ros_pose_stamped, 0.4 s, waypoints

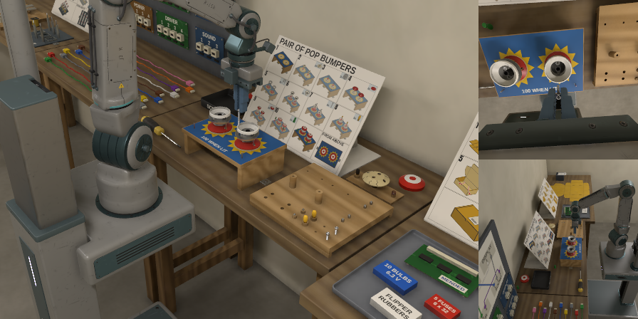R 386 -48 178, 0 0 -100, -1 -100 0, 8. Base. Camera -474 -1009 821, 56 63 -53, 75 -66 1
pose: {position: {x: 0.3857, y: -0.0478, z: 0.1785}, orientation: {x: 1.000, y: -0.003, z: -0.001, w: 0.001}}
gripper: {position: 0.0079}
base: {forward: 0.0000, left: 0.0000, turn_left: 0.000}

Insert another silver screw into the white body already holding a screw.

pose: {position: {x: 0.4045, y: 0.0687, z: 0.1720}, orientation: {x: 1.000, y: -0.003, z: -0.001, w: -0.001}}
gripper: {position: 0.0000}
